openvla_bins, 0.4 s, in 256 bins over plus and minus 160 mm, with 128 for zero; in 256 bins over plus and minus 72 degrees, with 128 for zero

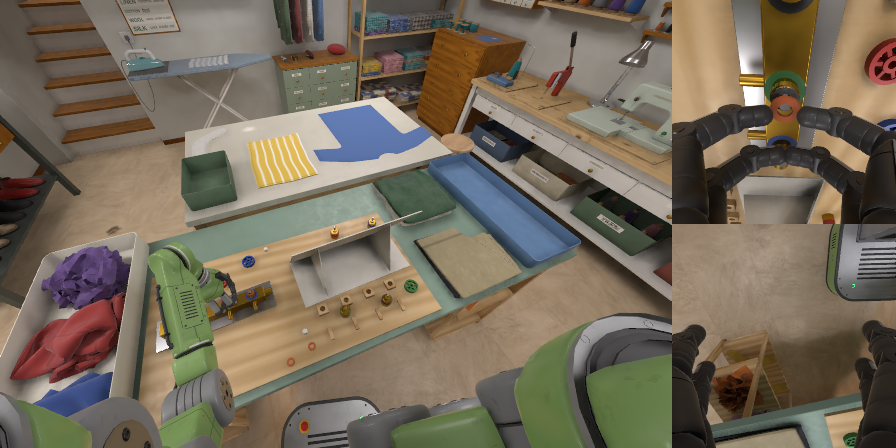R 486 398 540, 0 65 76, -99 8 -7, 126, tips 18 -74 147, 18 74 147, -18 74 147, -18 -74 147. L -334 233 775, 19 57 80, -42 -69 59, 17, tips 18 17 131, 18 -16 131, -18 -5 130, -18 8 130. Base. Camera 828, 0 -65 -76

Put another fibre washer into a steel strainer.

128 128 128 128 128 128 255 128 128 128 128 128 128 128 128 128 128 128 128 128 134 136 128 128 128 4 128 128 128 128 128 128 128 128 128 128 128 128 128 128 128
